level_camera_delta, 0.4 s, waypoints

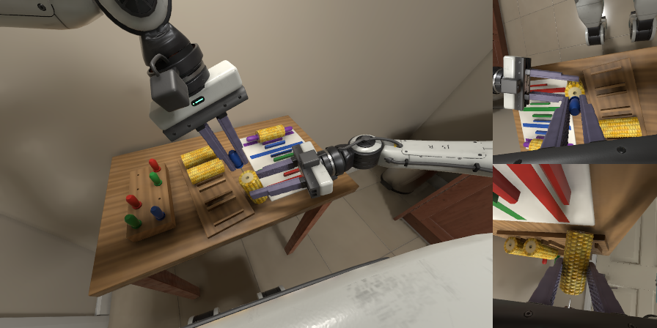R 19 354 241, -93 35 -11, 12 0 -99, 42. L -20 256 236, 34 94 3, -87 33 -36, 17. Base. Head -16 49. Camera 421, 0 75 66, 100 0 0

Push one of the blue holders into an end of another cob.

R500499499500500500498 L509525501500500500483 B500500499
